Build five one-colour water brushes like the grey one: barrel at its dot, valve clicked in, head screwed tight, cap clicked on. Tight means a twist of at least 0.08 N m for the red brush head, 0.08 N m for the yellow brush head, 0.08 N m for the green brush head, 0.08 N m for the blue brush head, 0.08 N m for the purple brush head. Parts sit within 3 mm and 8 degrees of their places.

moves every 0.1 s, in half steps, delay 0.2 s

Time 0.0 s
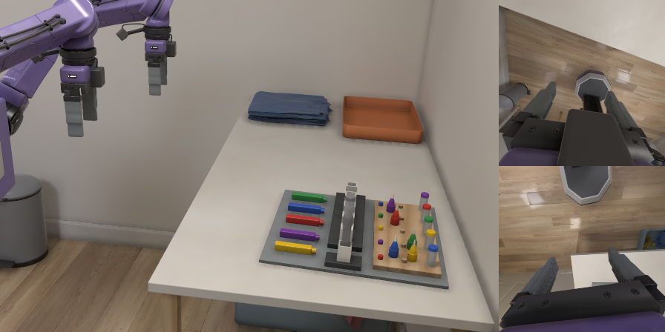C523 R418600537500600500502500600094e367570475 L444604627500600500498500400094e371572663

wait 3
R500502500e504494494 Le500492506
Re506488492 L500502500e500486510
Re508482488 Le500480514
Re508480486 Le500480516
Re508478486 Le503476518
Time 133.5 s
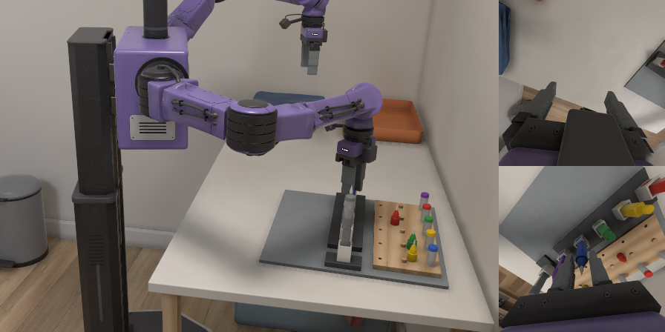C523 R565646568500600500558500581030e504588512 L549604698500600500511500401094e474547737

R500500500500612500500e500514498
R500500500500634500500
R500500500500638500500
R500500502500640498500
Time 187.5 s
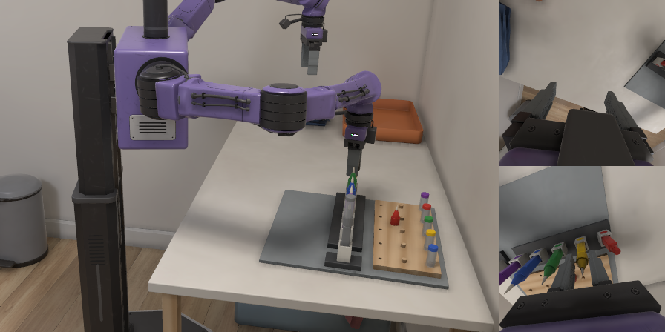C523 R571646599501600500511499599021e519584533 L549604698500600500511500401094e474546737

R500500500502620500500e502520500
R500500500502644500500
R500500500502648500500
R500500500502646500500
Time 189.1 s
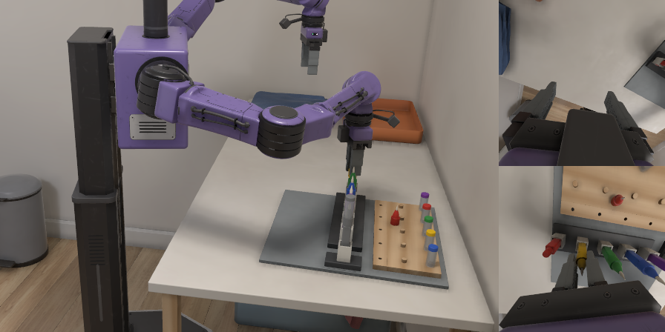C523 R571646599502600500503500400021e519597533 L549603698500600500511500401094e474546737

R498500502502646500500
R498500500502646500500
R498500500502646500500
R500500500502646502500
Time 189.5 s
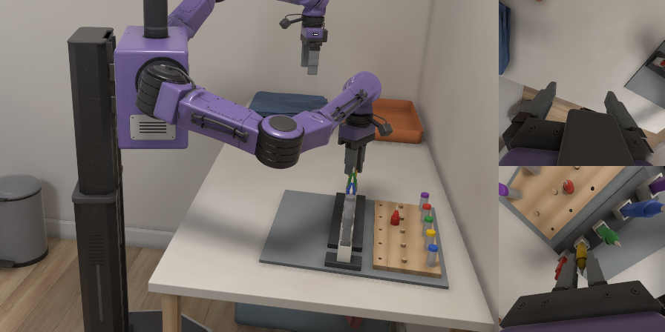C523 R571646599501600501425501434021e518603534 L549604698500600500511500401094e474546737

R500500502502648502500
R500502502502648502500e494538516
R500500500502648500500
R500500500502646500500
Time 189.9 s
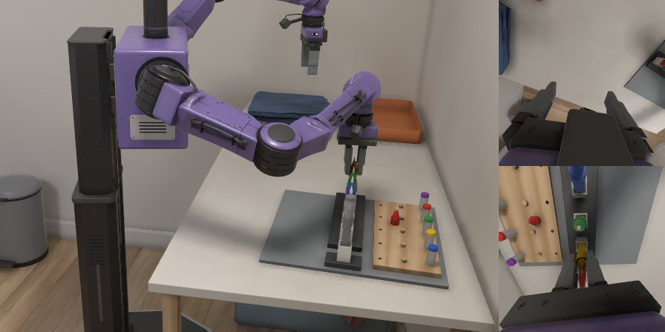C523 R571646599501600500401501517021e518608535 L549603698500600500511500401094e474546737

R500500500502646500500
R500500500502640500500
R500502500502608500500
R500500500502568500500
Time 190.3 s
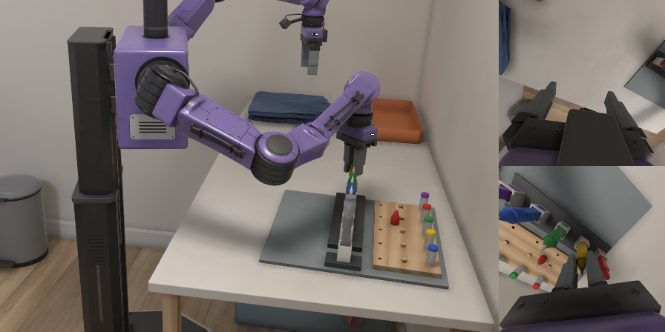C523 R571646599501600500460500592021e516616539 L549603698500600500511500401094e474546737

R500500500500530500500
hold
R500500500500502500500
hold
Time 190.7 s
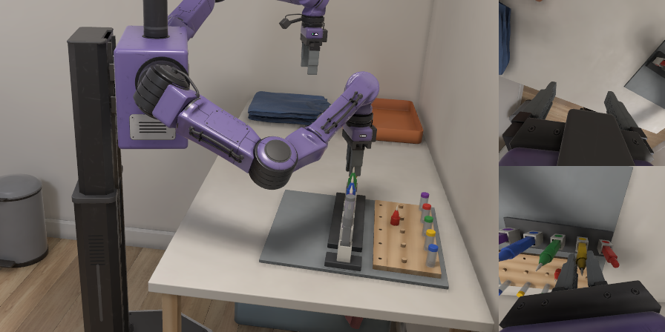C523 R571646599501600500489500599021e516618540 L549603698500600500511500401094e474546737

hold
R500500500500454500510
R500500500498410500508
R500500500498376500500
R500500500498368500500
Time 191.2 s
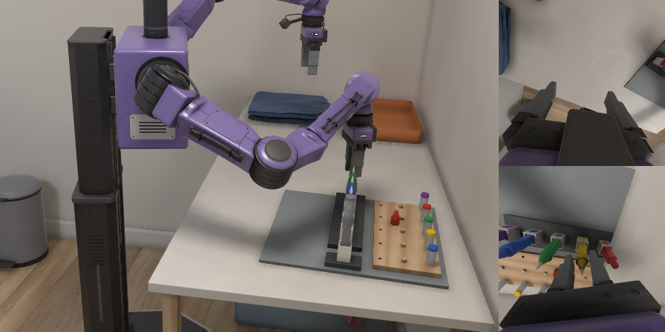C523 R571647599501600500477500597031e516617540 L549603698500600500511500401094e474546737

R500500500500368500500e504474486
R500500500500366500500
R500498500500368498500
R500498498498368498500
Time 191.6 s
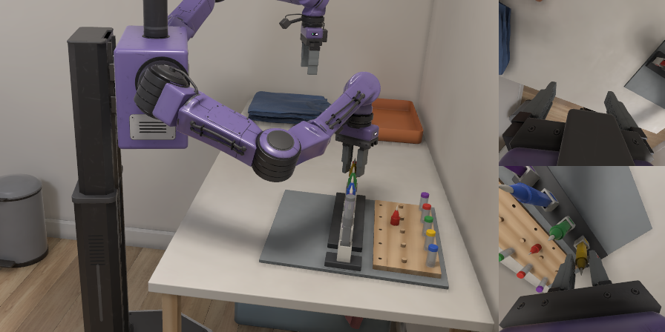C523 R571647599501600501410501544029e517611537 L549603698500600500511500401094e474546737

R500498500498368498500
R500500500498366500500
R500500500498366500500e504472492
R500500500498366500500
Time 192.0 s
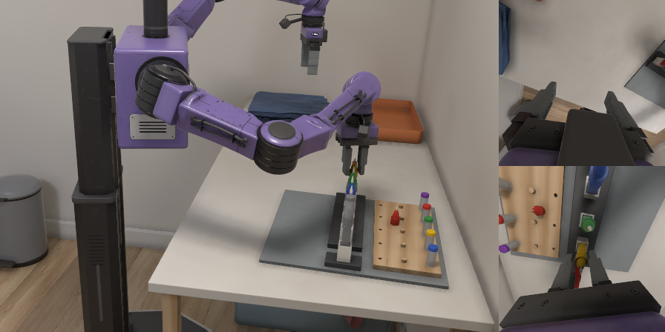C523 R571647599501600500406501466029e518605535 L549603698500600500511500401094e474546737

R500500500498368500500
R498500500500378500471
R500498500500434500500
R500498500500498500500
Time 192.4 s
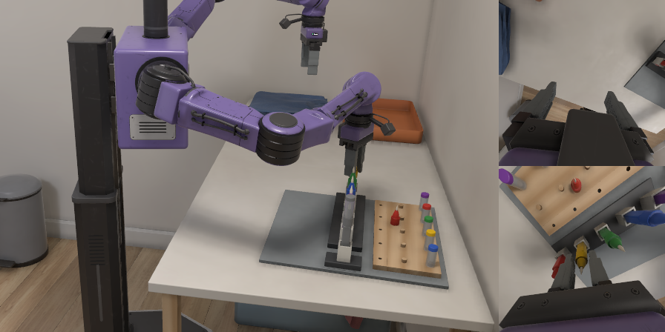C523 R571647599501600500451500413029e519601534 L549604698500600500511500401094e474546737

R500500500500556500500e498518504
R500500500502584500500
R500500500502594500500
R500500500502596500500
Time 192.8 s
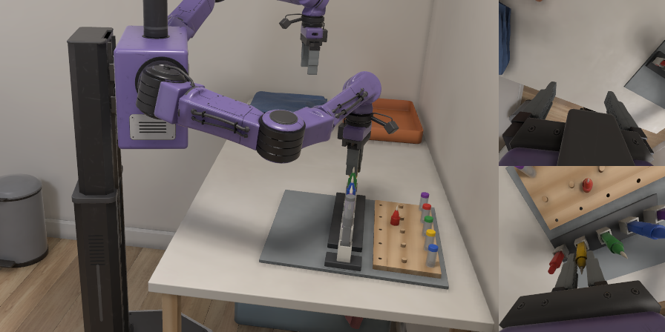C523 R571647599501600500446501416021e519601534 L549603698500600500511500401094e474546737

R500500500500596500500
R500500500502596500500
R500500500500596500500
R500500500502596500500
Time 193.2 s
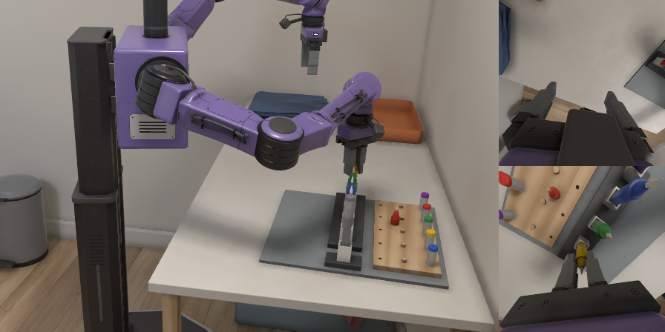C523 R571647599501600500412501453021e518604534 L549603698500600500511500401094e474546737

R500500500500596500500e496528510
R500500500502594500500
R500500500500500500500
hold
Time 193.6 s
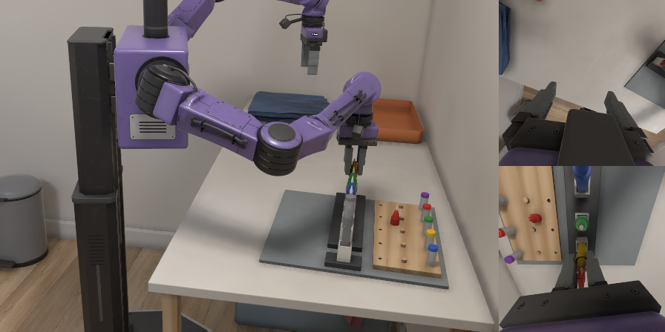C523 R571647599501600500400501509021e518608535 L549604698500600500511500401094e474546737

hold
hold
hold
R500500500500500500515
